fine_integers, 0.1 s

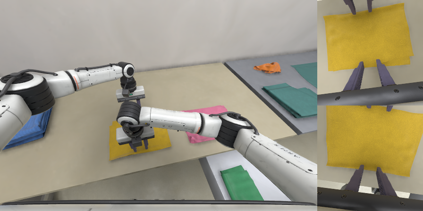R 342 82 843, 0 0 -100, 23 -97 0, 40. L 516 126 843, -24 -6 -97, -23 97 0, 39. Base. Head 0 50. Camera 147 0 1373, 64 0 -77, 0 -100 0
34180,8231,84252,31175,3572,9,3979,51647,12555,84264,3359,-28788,465,3948,0,0,0,9,8735

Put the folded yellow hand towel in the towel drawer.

34178,8229,84152,31183,3622,25,3979,51643,12654,84165,3403,-28813,455,3948,0,7,1,6,8734
